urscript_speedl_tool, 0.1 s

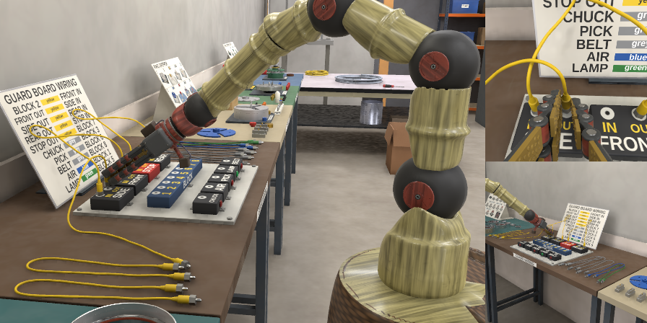R -318 382 1258, -80 60 6, 7 0 100, 12. Base. Camera 1322, 0 27 96, 100 -1 0

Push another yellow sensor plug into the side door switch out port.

speedl(in_tool([-0.014, -0.001, 0.008, 0.00, 0.00, 0.00]), a=5)
rq_move(254)
set_base([0.000, 0.000, 0.00])
